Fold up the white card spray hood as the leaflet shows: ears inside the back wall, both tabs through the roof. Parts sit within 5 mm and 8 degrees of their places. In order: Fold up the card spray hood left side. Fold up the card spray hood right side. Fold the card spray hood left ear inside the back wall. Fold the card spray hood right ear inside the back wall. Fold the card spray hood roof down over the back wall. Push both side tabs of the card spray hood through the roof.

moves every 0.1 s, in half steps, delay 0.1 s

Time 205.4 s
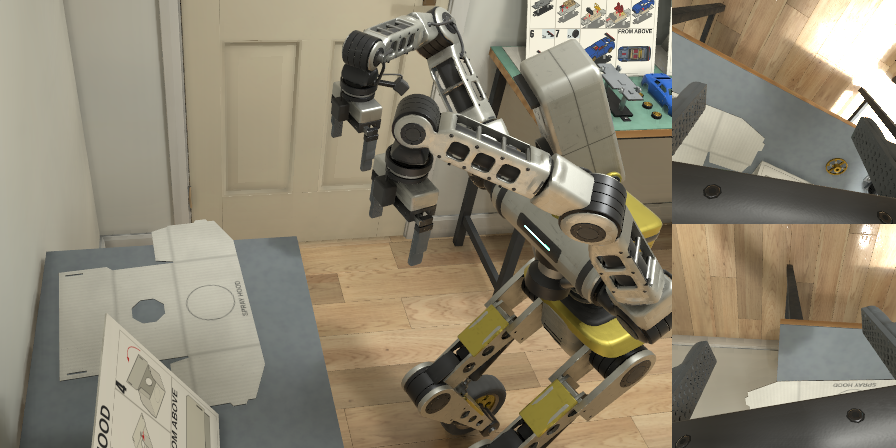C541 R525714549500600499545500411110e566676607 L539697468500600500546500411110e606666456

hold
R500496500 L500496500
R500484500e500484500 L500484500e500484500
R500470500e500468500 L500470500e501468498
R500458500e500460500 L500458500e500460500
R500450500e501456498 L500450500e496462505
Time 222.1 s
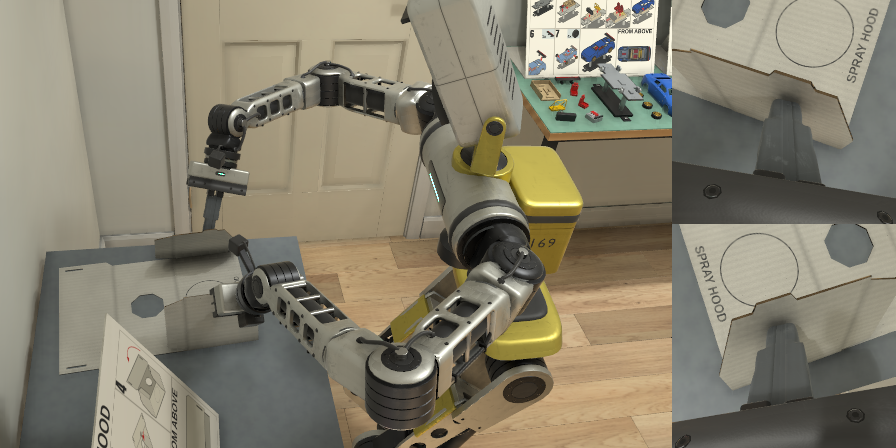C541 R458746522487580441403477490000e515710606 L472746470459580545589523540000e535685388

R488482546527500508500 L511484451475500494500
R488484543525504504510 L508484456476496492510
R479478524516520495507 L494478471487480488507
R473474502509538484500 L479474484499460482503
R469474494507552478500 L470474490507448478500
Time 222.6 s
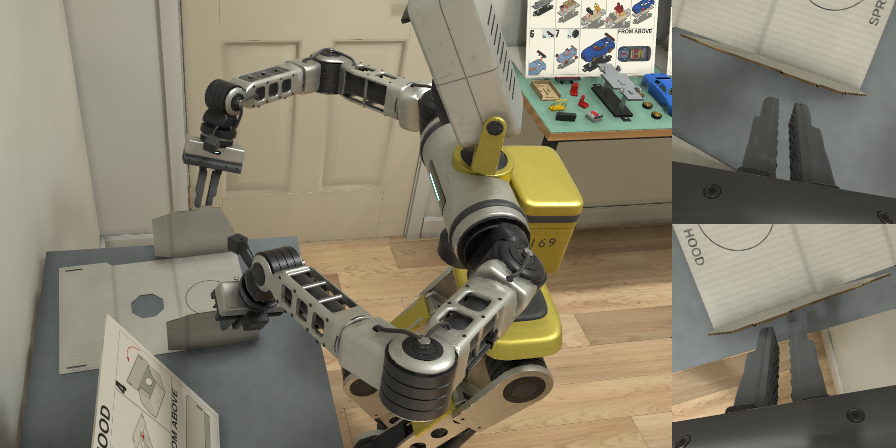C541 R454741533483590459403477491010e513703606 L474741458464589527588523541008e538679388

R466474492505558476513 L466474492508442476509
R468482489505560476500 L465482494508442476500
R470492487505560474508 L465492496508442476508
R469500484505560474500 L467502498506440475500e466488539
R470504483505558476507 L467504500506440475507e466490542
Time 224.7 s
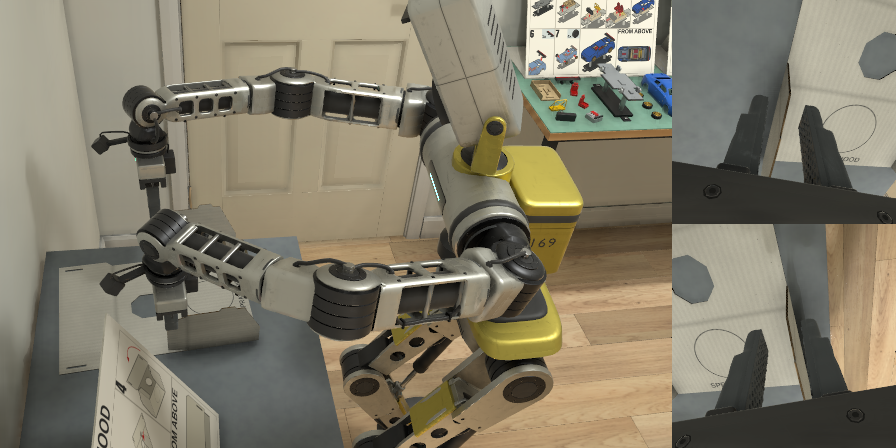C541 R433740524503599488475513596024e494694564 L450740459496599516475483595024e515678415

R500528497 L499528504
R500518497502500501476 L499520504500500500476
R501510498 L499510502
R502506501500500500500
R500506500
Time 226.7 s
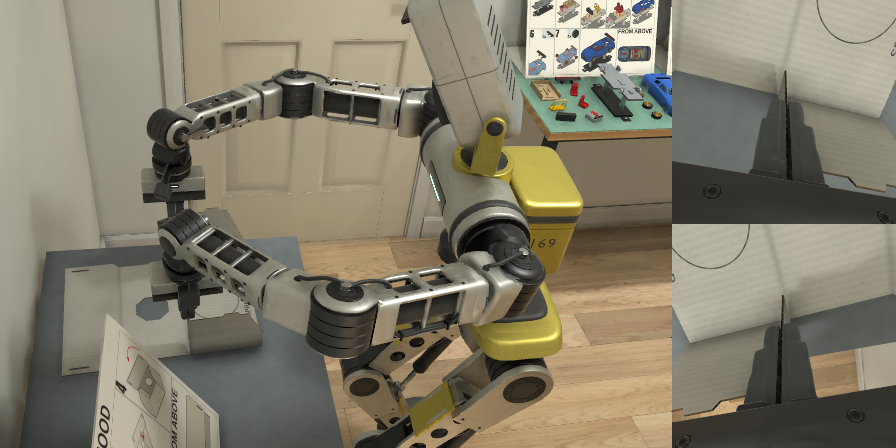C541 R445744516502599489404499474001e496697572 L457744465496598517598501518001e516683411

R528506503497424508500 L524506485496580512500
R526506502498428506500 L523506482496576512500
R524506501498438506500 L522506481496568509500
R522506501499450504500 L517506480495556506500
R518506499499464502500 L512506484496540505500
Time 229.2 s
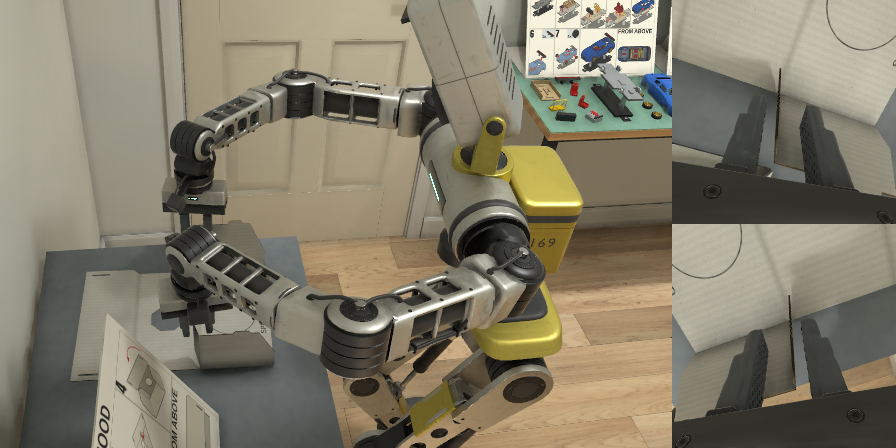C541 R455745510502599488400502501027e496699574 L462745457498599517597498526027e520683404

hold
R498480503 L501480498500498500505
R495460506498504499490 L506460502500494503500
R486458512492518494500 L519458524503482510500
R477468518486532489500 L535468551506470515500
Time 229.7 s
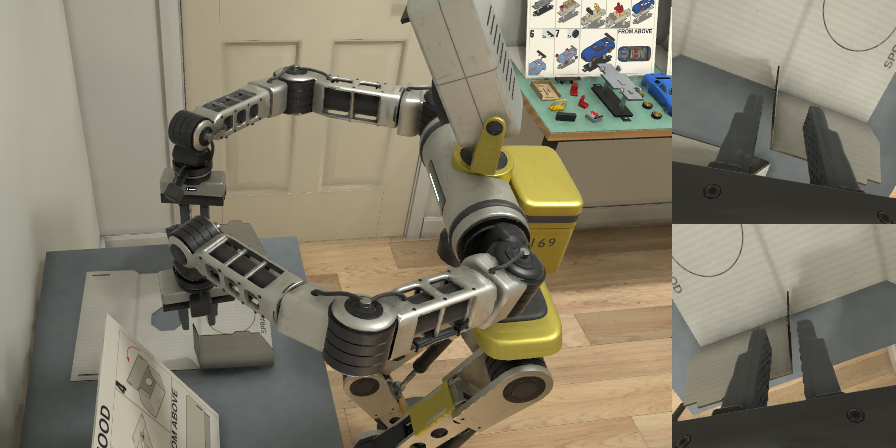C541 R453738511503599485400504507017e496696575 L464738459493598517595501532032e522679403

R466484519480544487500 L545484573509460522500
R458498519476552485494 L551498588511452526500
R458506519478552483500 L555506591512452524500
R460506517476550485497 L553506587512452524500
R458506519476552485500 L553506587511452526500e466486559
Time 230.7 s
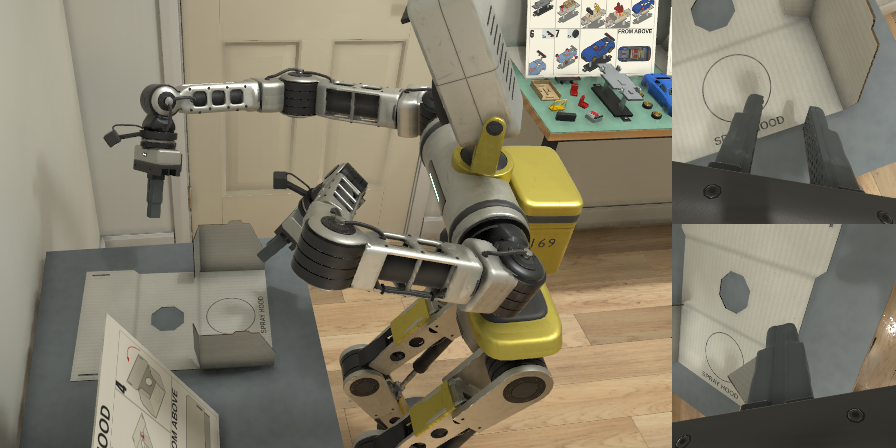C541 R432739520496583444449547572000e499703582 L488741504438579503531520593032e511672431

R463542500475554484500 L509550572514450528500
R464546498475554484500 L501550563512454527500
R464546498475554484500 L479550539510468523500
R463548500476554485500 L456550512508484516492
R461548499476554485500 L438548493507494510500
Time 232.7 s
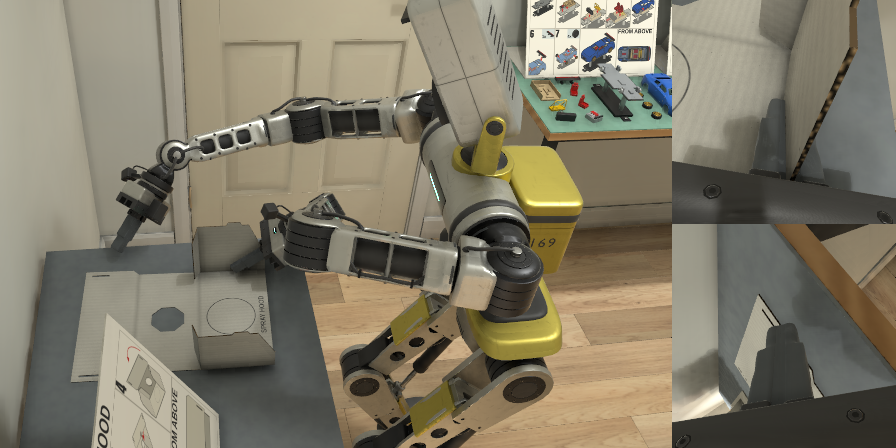C541 R413762521455561435534579551000e504721584 L471764516423562486487505599001e507695461

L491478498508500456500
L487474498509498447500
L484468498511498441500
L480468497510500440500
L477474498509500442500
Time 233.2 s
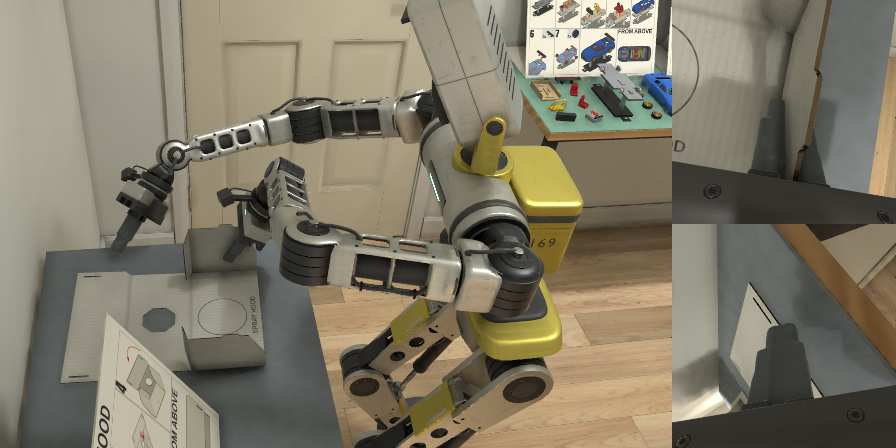C541 R413762521456561435534579551000e504721584 L467757516458590492488503599002e506692452

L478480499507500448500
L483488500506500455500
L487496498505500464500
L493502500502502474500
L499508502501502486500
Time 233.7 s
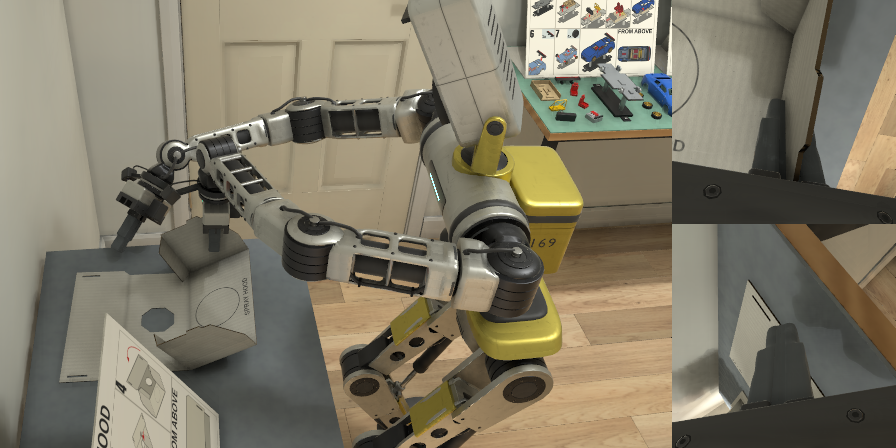C541 R413762521455561435534579551000e504721584 L462751515497600499488501599001e506694457

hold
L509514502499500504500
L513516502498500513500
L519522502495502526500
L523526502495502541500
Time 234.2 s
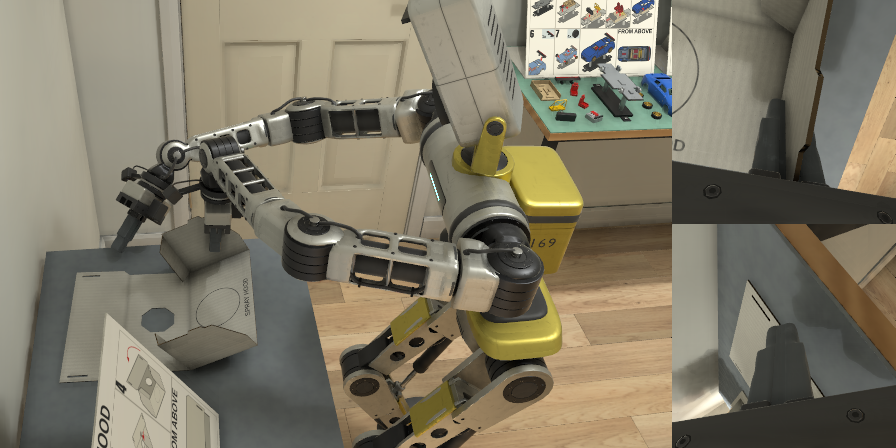C541 R413762520456561435534579551000e504721584 L463752515491600497488502599001e506693457

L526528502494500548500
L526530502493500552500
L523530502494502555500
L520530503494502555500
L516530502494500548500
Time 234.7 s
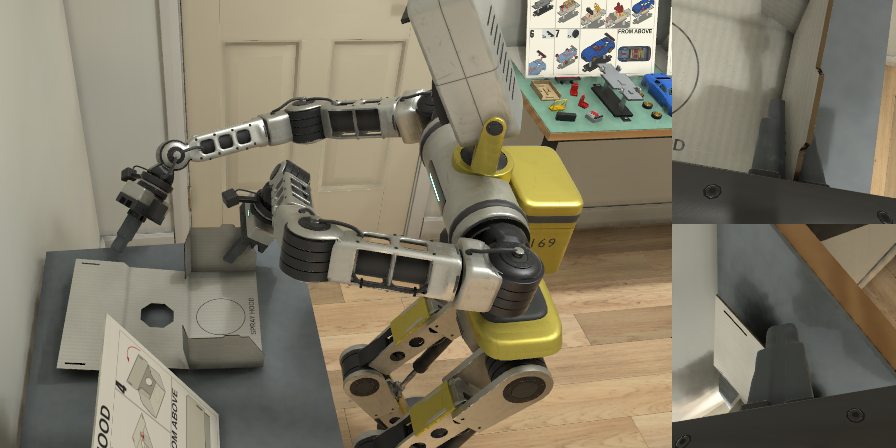C541 R413762520456561435534579551000e504721584 L469758516444582491488502599002e506690452

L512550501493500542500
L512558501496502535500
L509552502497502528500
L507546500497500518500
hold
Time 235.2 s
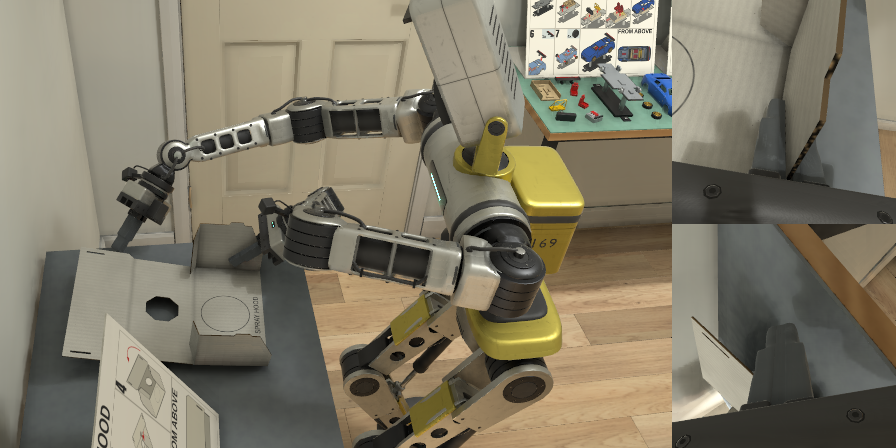C541 R413762520455561435534579551000e504721584 L470761516420559489487502599001e507692460

L507536500
hold
L507530500499502502522
L506520499
L498500499498500503500
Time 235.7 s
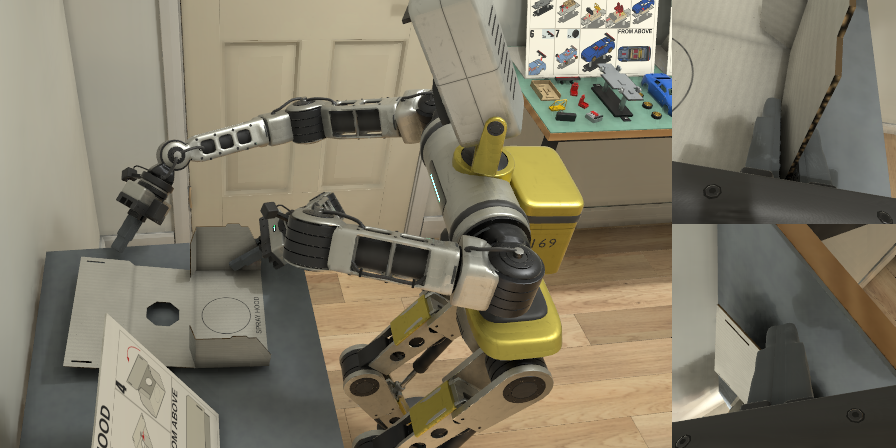C541 R413762520455561435534579551000e504721584 L471764516420559489488502599021e507694461

L491482498496498505500
L494496498496498502500
L493512500496500499500
L494518501494500498500
L496512499
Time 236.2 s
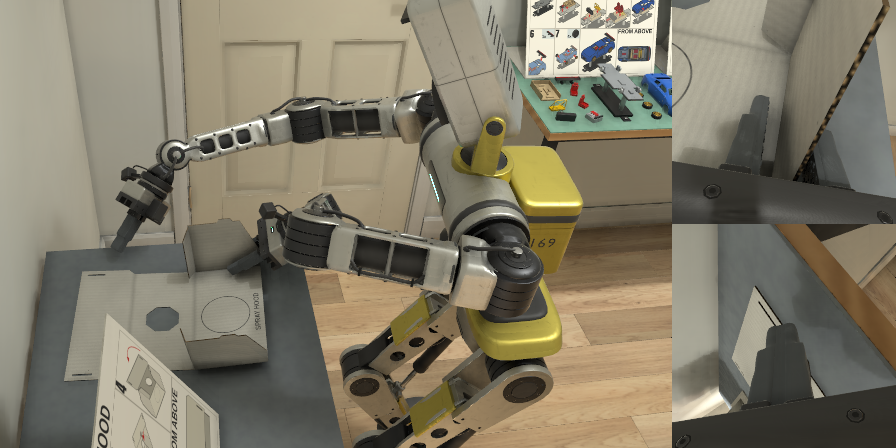C541 R413762521456561435534579551000e504720584 L469764516419558486487505599024e507694462

hold
hold
L500502500
L500502500499500502476
L500502500499502502500
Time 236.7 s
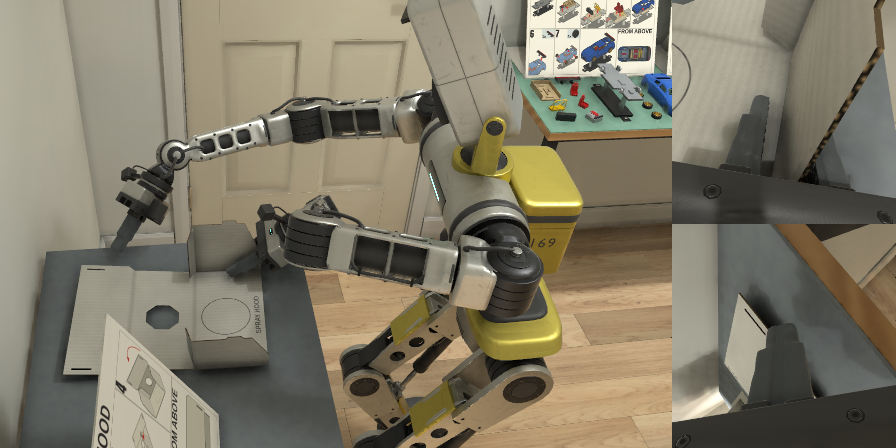C541 R413762521456561435534579551000e504720584 L469765516419557485487506599023e507695463

L499502502
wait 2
L500502500
L500502500503500500500
L500498500503500492500
L497492500506500482500
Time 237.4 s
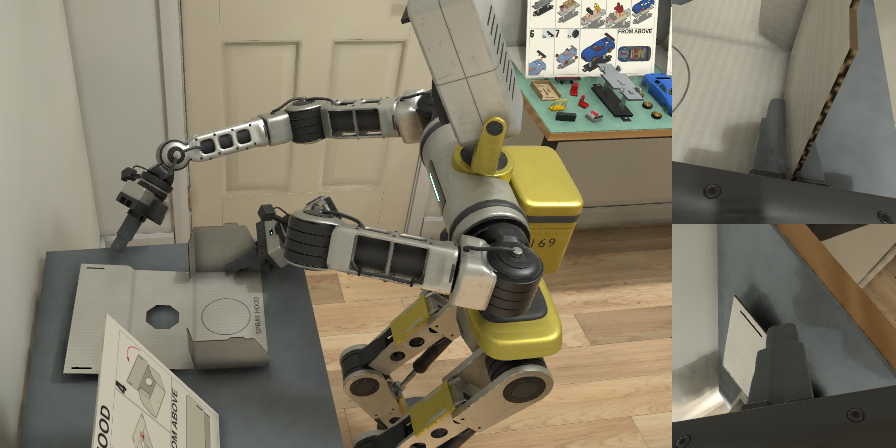C541 R413762521456561435534579551000e504721584 L469765516419557486487506599001e507695463

L494484498507500468500
L492478497508500456500
L487476498509500447500
L484472498509498442500
L480474497508498439500
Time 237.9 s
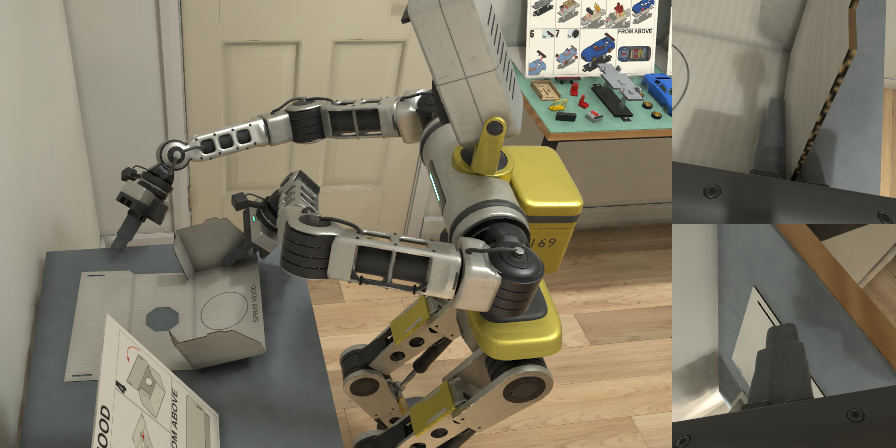C541 R413762521455561435534579551000e504721584 L467760516442581491489503599001e506691453

L477476498507500440500
L480480497508500446500
L481484498506500455500
L486490499505502466500
L490494500502502477500
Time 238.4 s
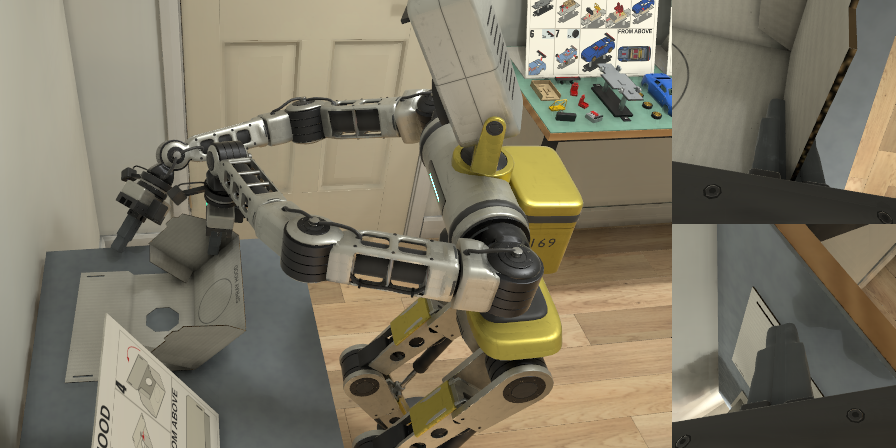C541 R413762521456561435534579551000e504721584 L461753515490599497489502599001e506693457

L493498500502500487500
hold
L503504500500500507500
L509506502497500518500
L514510501496500532500
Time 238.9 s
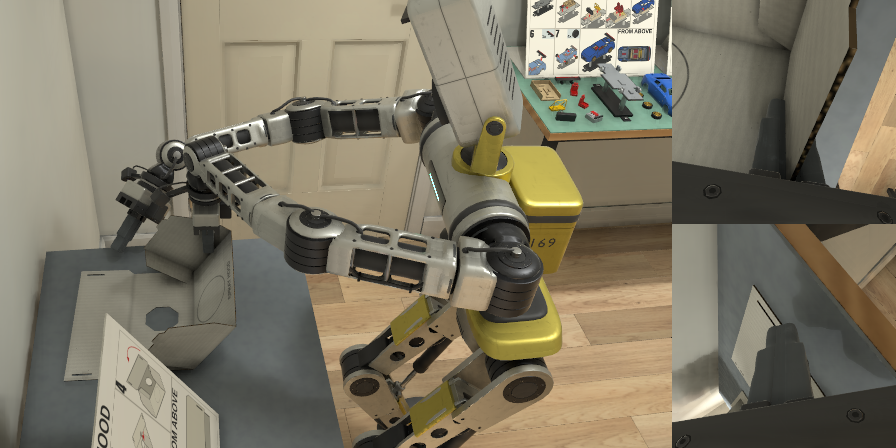C541 R413762521456561435534579551000e504721584 L460753515499600499490501599001e507694461

L520516500495500544500
L523522502495500551500
L523526502495500554500
L523528502494500555500
L519530502494500555500
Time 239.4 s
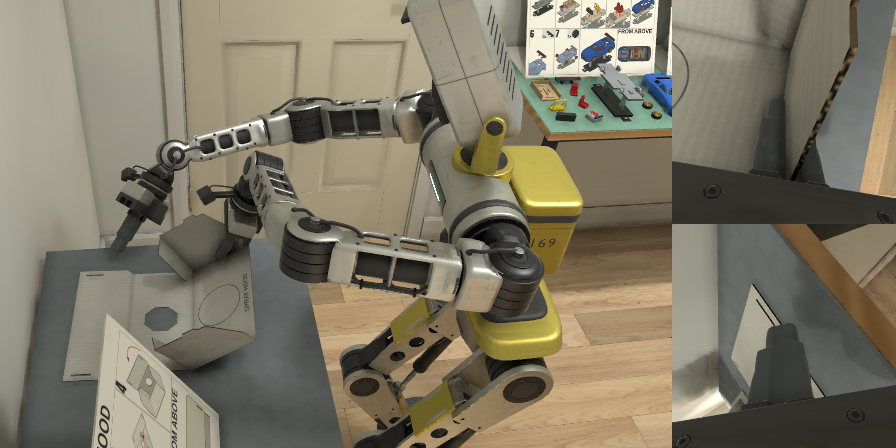C541 R413762521456561435534579551000e504721584 L465757515458590493489502599001e506690451

L513528502495500551500
L509526502496500542500
L506520502496500532500
L504516501496500525500
L502510501499500514500
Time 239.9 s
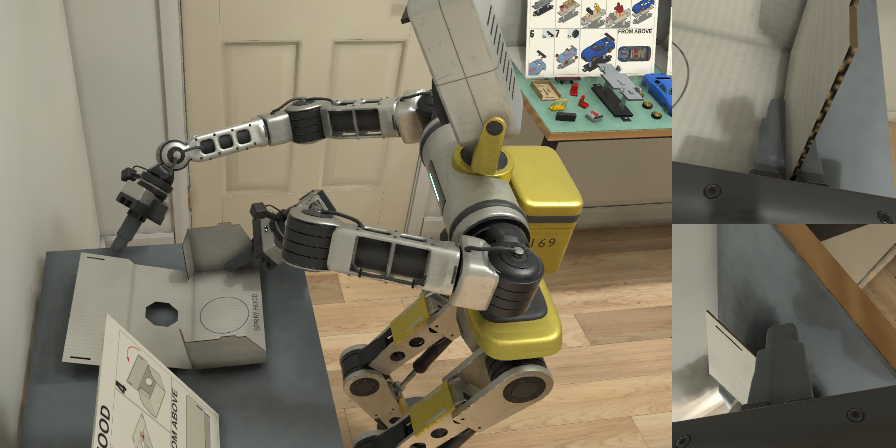C541 R413762521456561435534579551000e504721584 L468764516422562489488502599001e507693460

hold
hold
R495502484501502498500
R492500464
R497492448 L500502500
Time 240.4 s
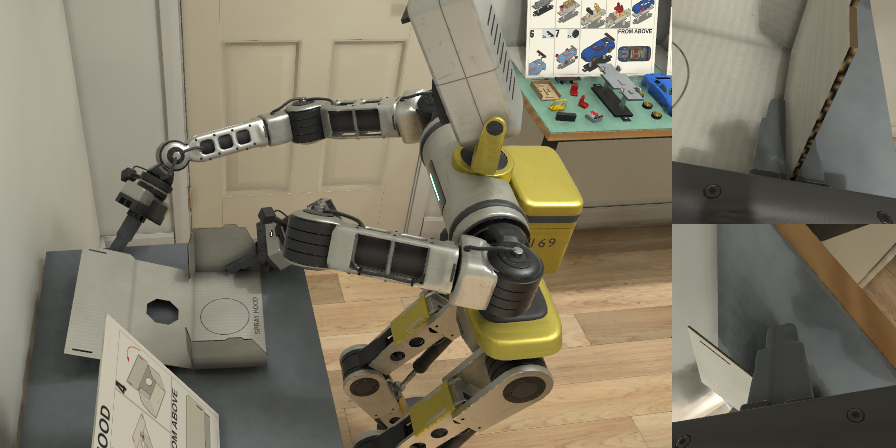C541 R413762519455562435535579551000e503720583 L468765516418557489488502599001e507694462

R505482446501496498500
R515458464504488498500
R523434482505480496500
R536426489505472496500
R543426492508464496510
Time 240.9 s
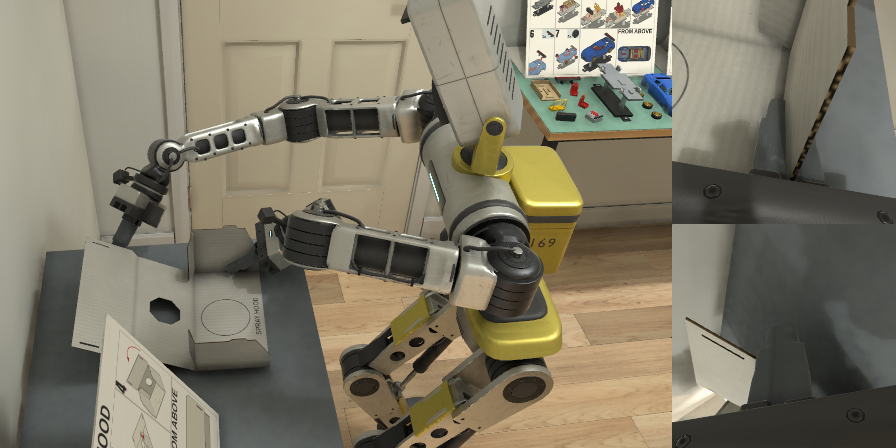C541 R416752509464565433531576557000e500713580 L468765515418556487486502599001e507695462

R551430495511460496509
R556436495512458497514
R560444497518456496500
R562446497520456497525
R567452497524460498500
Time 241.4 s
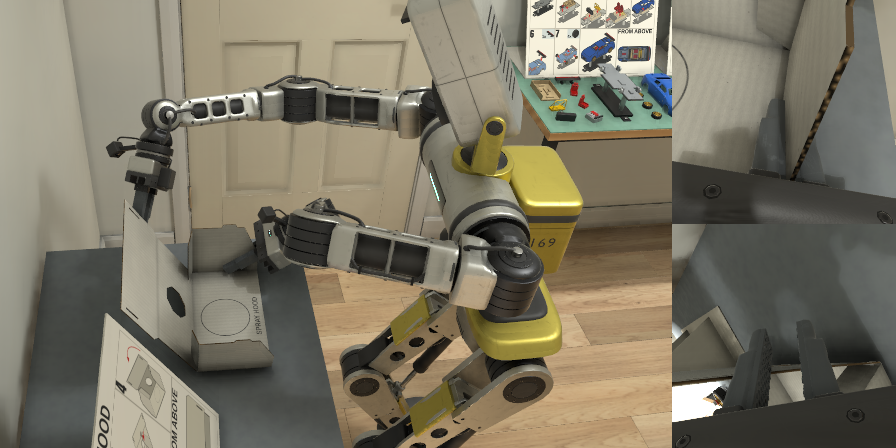C541 R429737510489574434512567573020e498705580 L467764514417554485484503599001e507694463

R569452494528464499515
R573456492530474500500
R575458486527484500500
R565472483514490501500
R545502503
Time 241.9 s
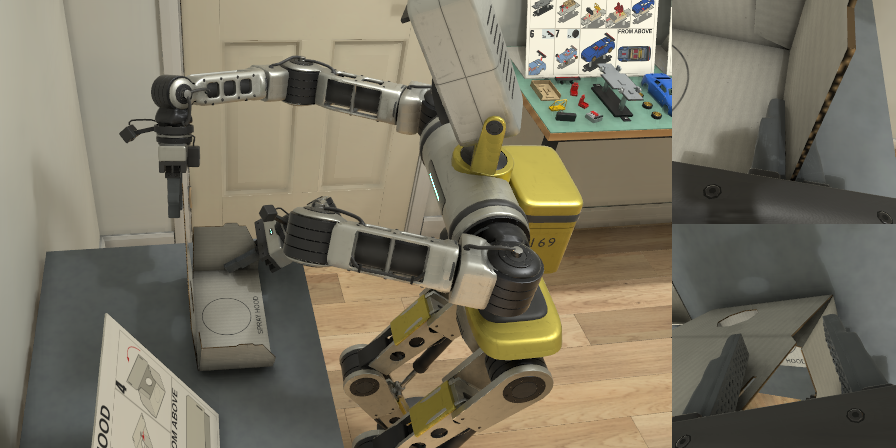C541 R447728512504589455490545589058e498695582 L469765516418556487487503599002e507695463

R535516506
R532520501
R529526494
R525530494
R520534493
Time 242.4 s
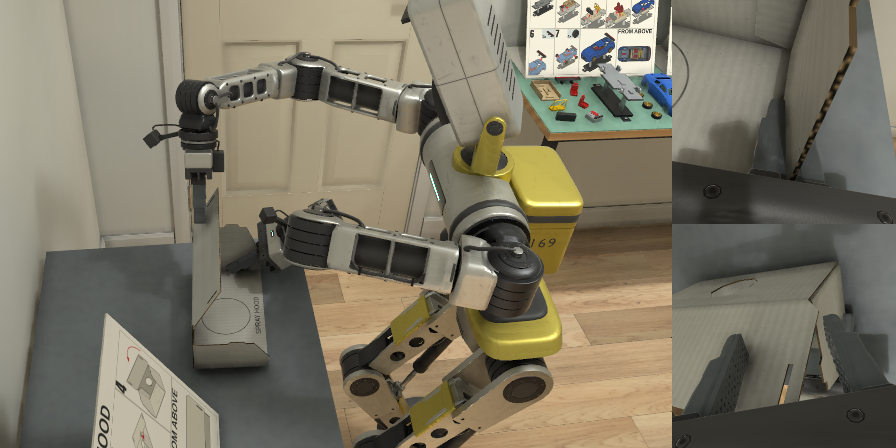C541 R458732511504590458490543590058e501698589 L469765516418557489488502599001e507694462

R514534491
R508530493
R504524495
R501514498
R500508500
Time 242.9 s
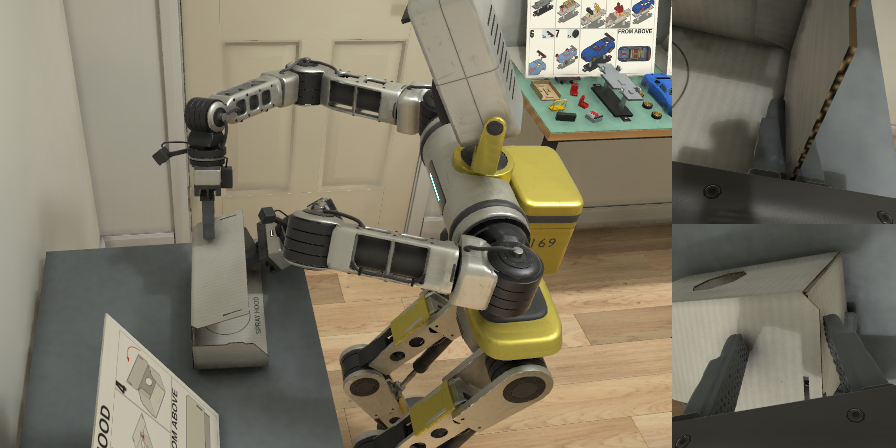C541 R461738510505590458489543590058e501701589 L469765516419557489488502599001e507694462

hold
R498504499
L497502500499500502523
hold
hold
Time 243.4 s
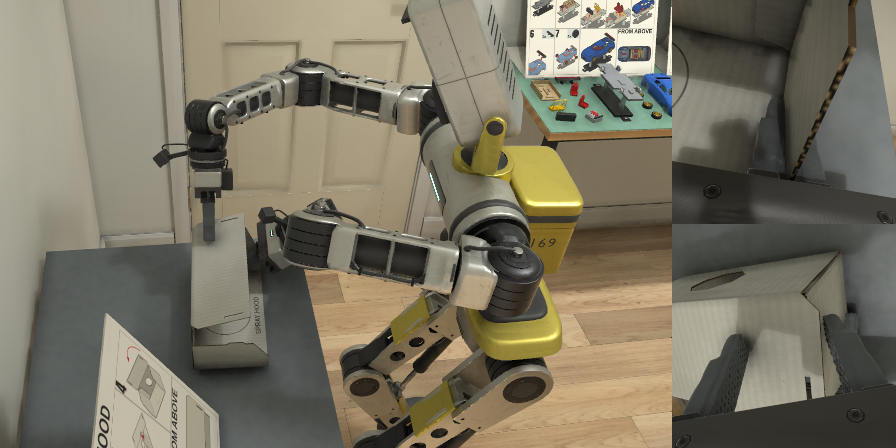C541 R461739510505590458489543590058e502701589 L469765516419557489488502599016e507694462

hold
L503498500501500498509e500494503
L522486501e502486504
L542470504e502478507
L564450505500500497500
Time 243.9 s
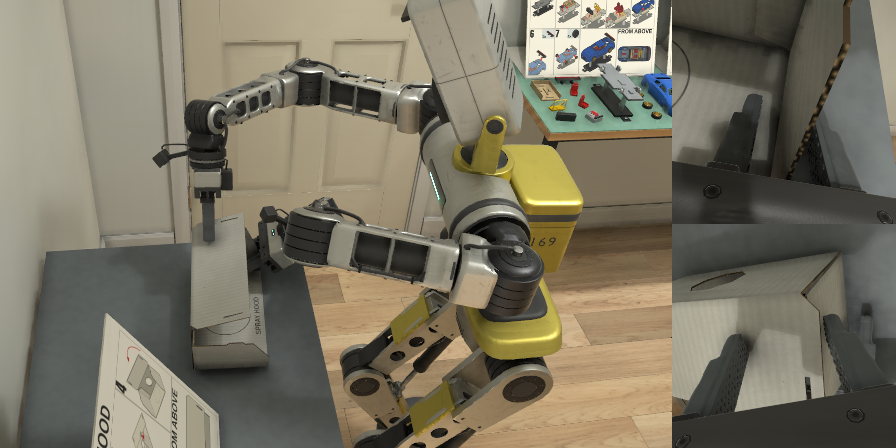C541 R461739510505590458489543590058e502701589 L471764516419557489488502599033e507693463

L572430504504500491507
L556420489512504477500
L529414472520508463510
L509410457526510455500
L499412447527510453500
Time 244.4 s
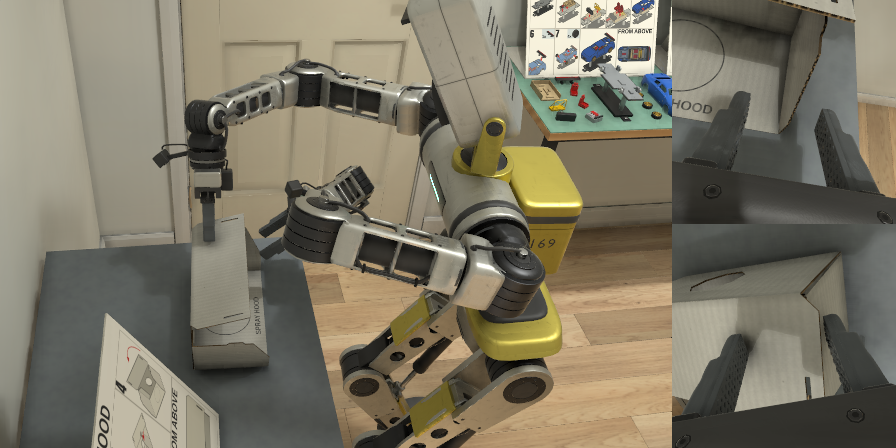C541 R461739510505590458489543590058e501701589 L486745514429570497491495599050e507681450

L494430428524508461500
L489452407520506470508e544500358
L486472392515506476500e557508363
L485480386513504480500
L486484385510504480500
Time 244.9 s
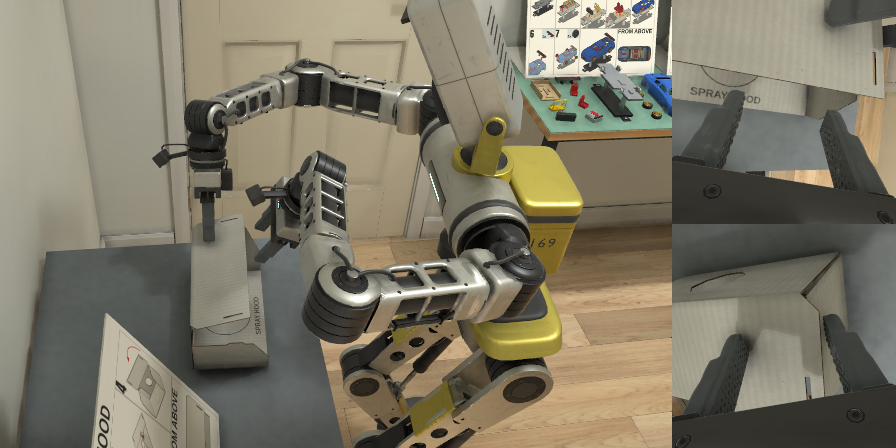C541 R460739510505590458489543590058e501701589 L484728492456588518494477597058e517678411

L486484385509504482500
L482488387510504483500
L477498393512504481500
L465522414514506475500
L451546436515506474500
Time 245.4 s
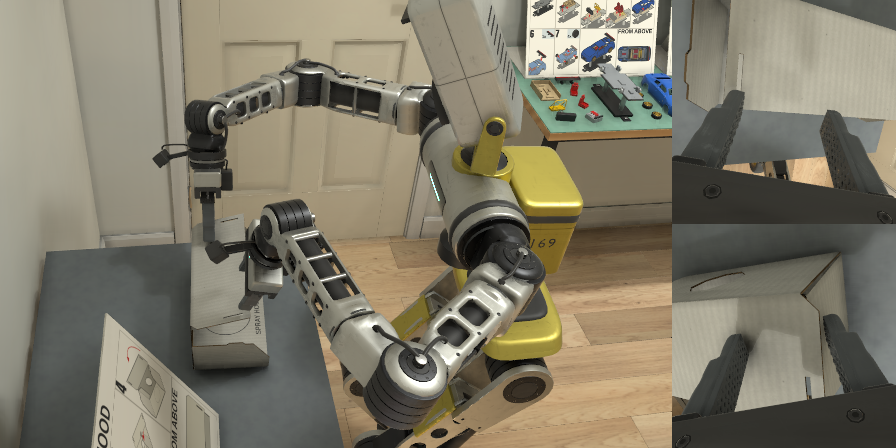C541 R461739510505590458489543590058e501701589 L480725461473592530492467594058e536686387

L446558455515506474500
L452554471512506477500
L470534500
L488514526501500498500
L495504536e484490515
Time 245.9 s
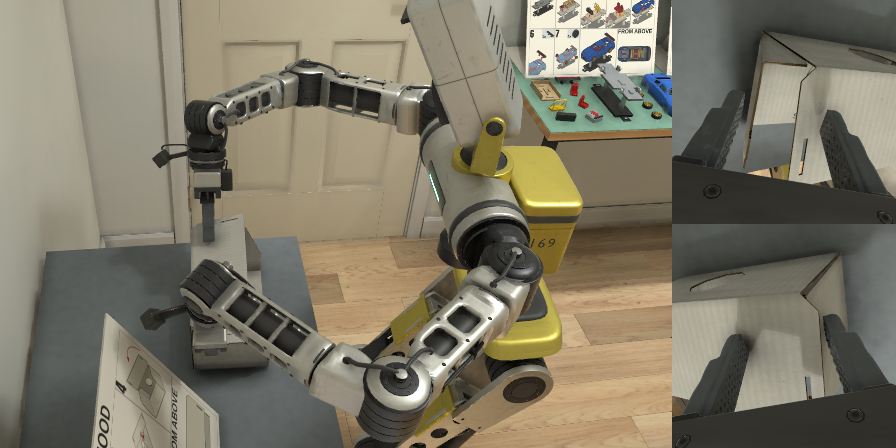C541 R460739510505590458489543590058e501701589 L468738452495591542489458590058e531694390

L497504538e484490515
L496502532e484496515
L498502523500500500500e490500510
L499502512e492502507
L499500504
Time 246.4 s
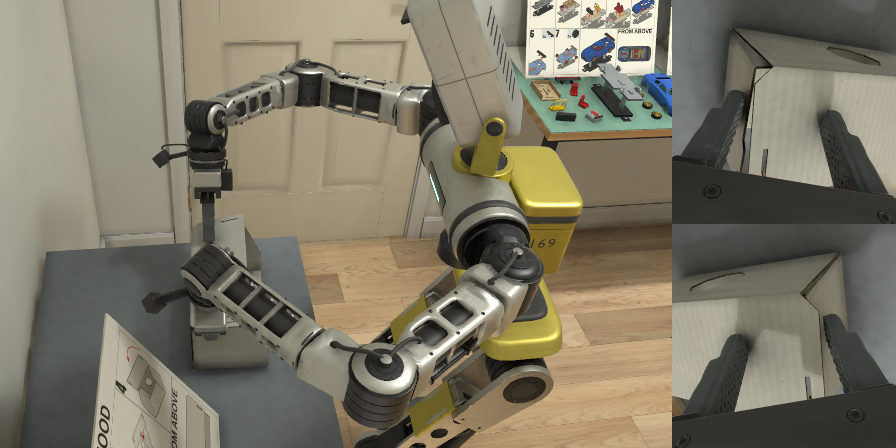C541 R461739510505590458489543590058e501701589 L467738459494591542489458590058e528692393

hold
hold
R502504497 L502506504
R506504495 L502508507
R506506492 L502508507
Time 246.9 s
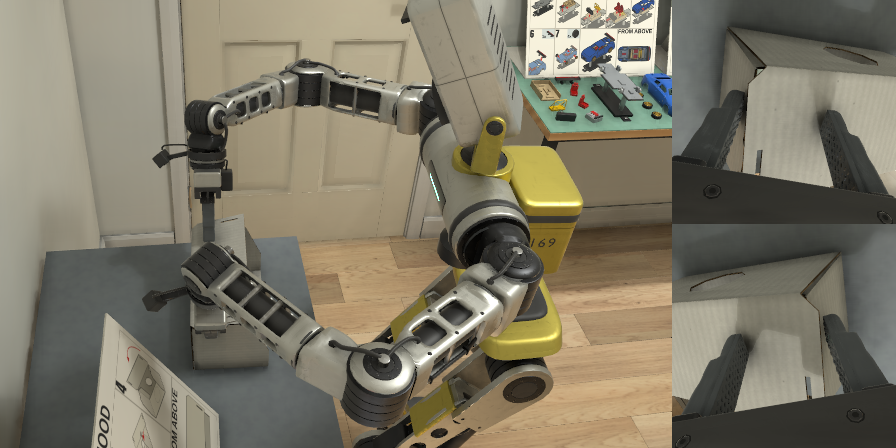C541 R461739510505590458489543590058e501701589 L467739460494591542489458590058e528693394

R503504492 L502506507
R502502494 L501504506
L499502504
R501502496 L499504504
R502504497 L500506503
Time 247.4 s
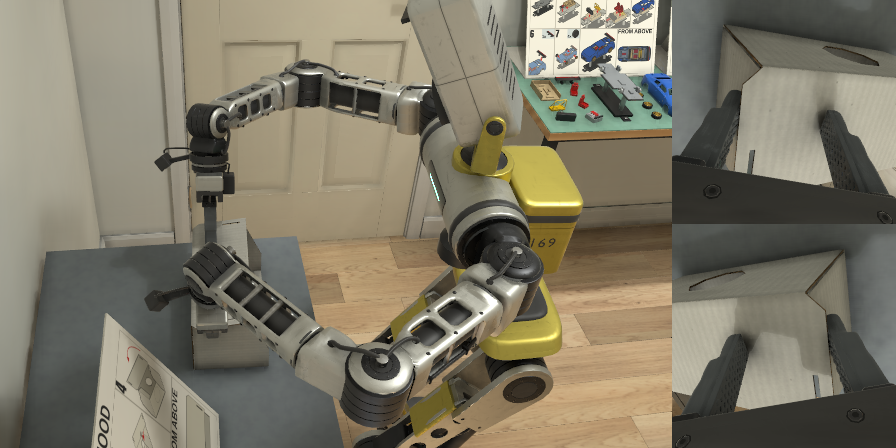C541 R461740509505591458490542590058e501701589 L468740461494591542489458590059e527693394

R502506497 L502508501
R501506498 L502508501
hold
hold
hold
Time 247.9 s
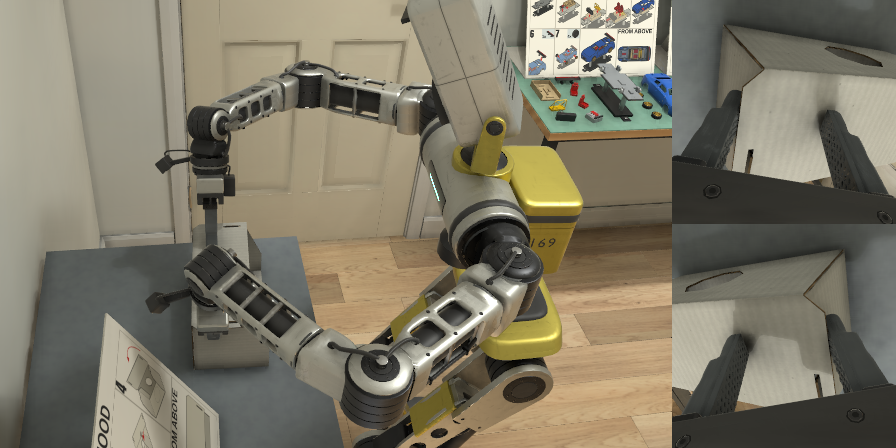C541 R462741508505591458489542590058e501702589 L468741462494591542489458590058e527694394

R500502500 L500504497
R500504503 L502506494
R500506503 L502506494
R500506503 L501506496
L501508496
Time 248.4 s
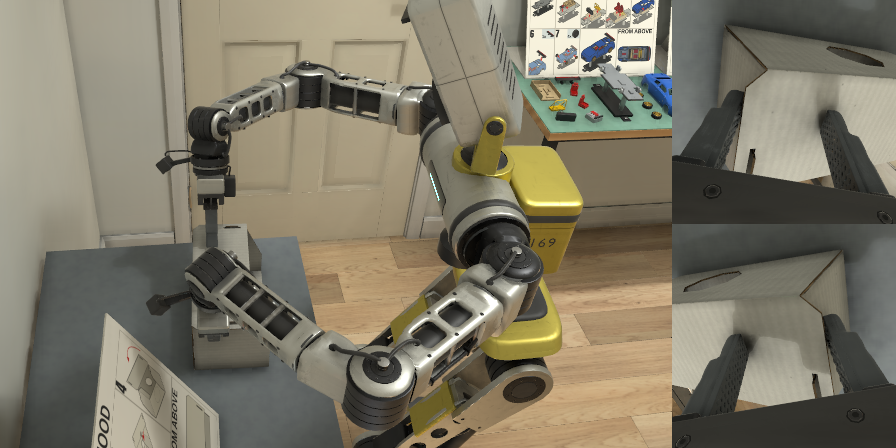C541 R462742509505590457489543590058e502702589 L468741461494590542489457590059e528694393

hold
hold
R506482509503500500509 L507484490497500498508
R514456518503500500525 L518458486497500498524
R536426522 L540424487
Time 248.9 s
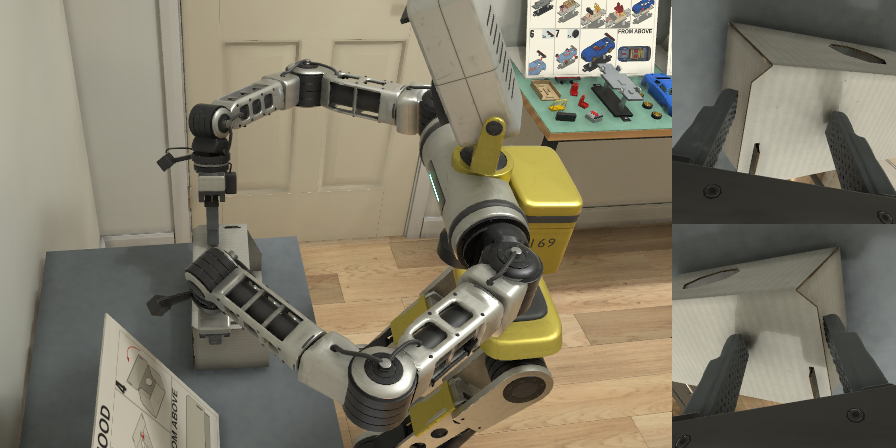C541 R463739510505591458490542590073e502702590 L469739460495591542489458590081e528693393

R554412525500500500507 L558412489500500500507
R552424521 L556424492
R539446514 L541446495
R520472507 L521472498
R506492502
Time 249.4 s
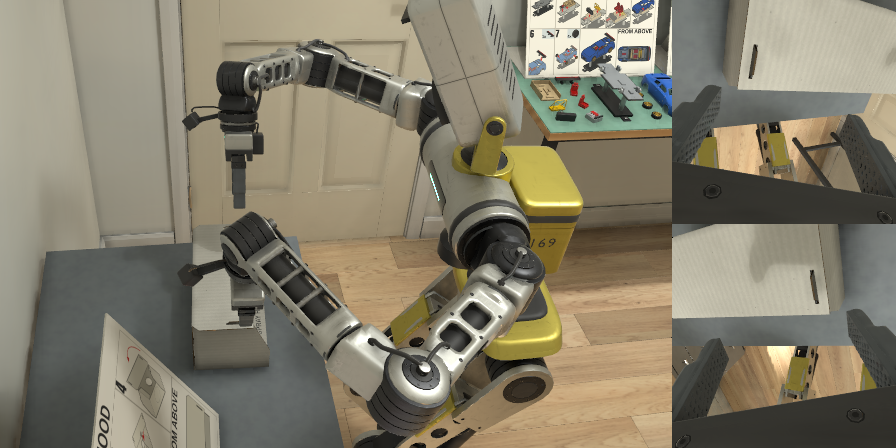C541 R474720515505591458489542590090e506694597 L482721458494591542489458590090e536686387

L500500500
R500500500 L500500500
hold
hold
hold
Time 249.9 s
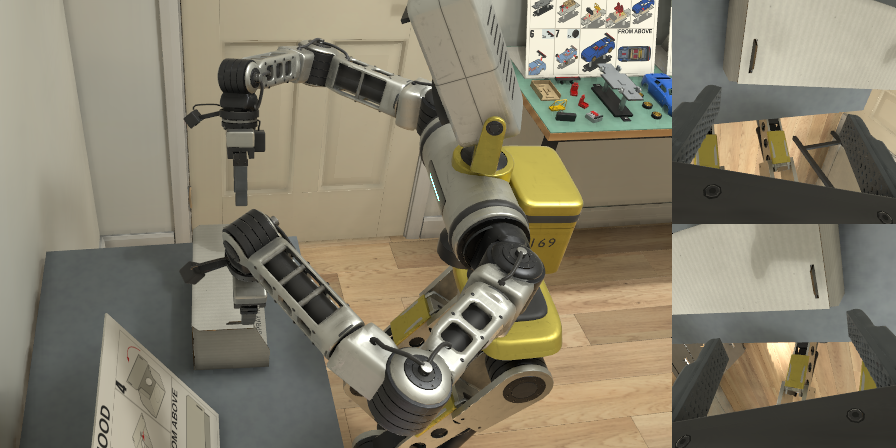C541 R475720515505591458489542590090e506694598 L482720458495591542489458590090e536686387

hold
hold
hold
hold
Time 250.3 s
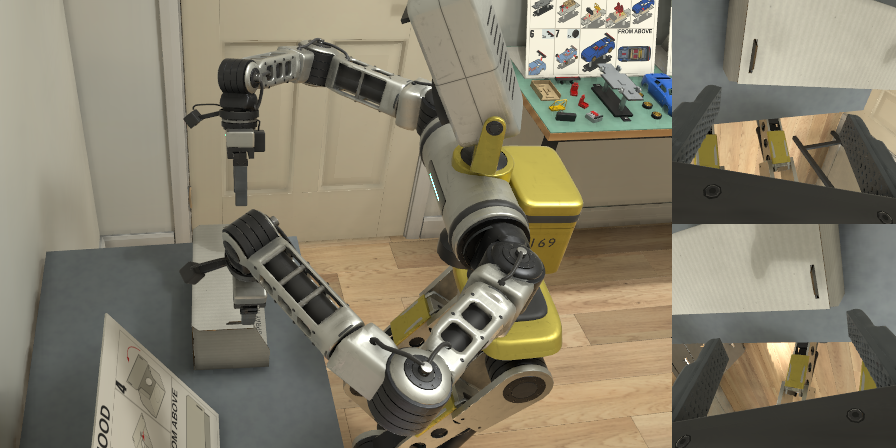C541 R474720515505591458489542590090e506694598 L482720458495591542489458590090e536686387

hold
hold
hold
hold
hold
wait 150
done
